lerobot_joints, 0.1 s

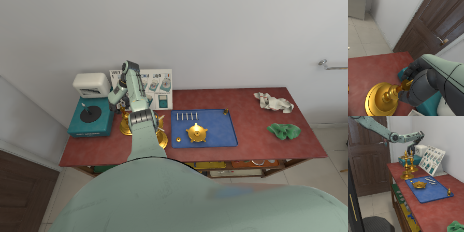R joints 6 48 46 37 -104 -100, 706 46 205, -1 0 -100, -17 98 0, 30, tips 19 31 148, 31 81 150, 9 81 149, -13 49 79. Torso joints 752. Base. Head -23 57. Camera 95 -28 939, 50 -22 -84, -40 -92 0
{"j1.pos": 6.2, "j2.pos": 48.2, "j3.pos": 46.4, "j4.pos": 36.6, "j5.pos": -103.7, "j6.pos": -100.2, "grip.pos": 26, "thumb_x.pos": 19.4, "thumb_y.pos": 31.5, "thumb_z.pos": 148.4, "index_x.pos": 30.9, "index_y.pos": 80.7, "index_z.pos": 149.5, "middle_x.pos": 8.6, "middle_y.pos": 80.8, "middle_z.pos": 149.4, "ring_x.pos": -13.4, "ring_y.pos": 48.8, "ring_z.pos": 79.3, "t1.pos": 752.2, "forward.pos": 0.0, "left.pos": 0.0, "turn_left.pos": 0.0, "pan.pos": -23.5, "tilt.pos": 56.8}

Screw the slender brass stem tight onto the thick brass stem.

{"j1.pos": 6.2, "j2.pos": 48.1, "j3.pos": 46.5, "j4.pos": 36.5, "j5.pos": -103.6, "j6.pos": -99.9, "grip.pos": 26, "thumb_x.pos": 19.8, "thumb_y.pos": 30.9, "thumb_z.pos": 148.0, "index_x.pos": 30.8, "index_y.pos": 80.8, "index_z.pos": 149.5, "middle_x.pos": 8.6, "middle_y.pos": 80.8, "middle_z.pos": 149.4, "ring_x.pos": -13.4, "ring_y.pos": 48.9, "ring_z.pos": 78.6, "t1.pos": 752.3, "forward.pos": 0.0, "left.pos": 0.0, "turn_left.pos": 0.0, "pan.pos": -23.5, "tilt.pos": 56.8}
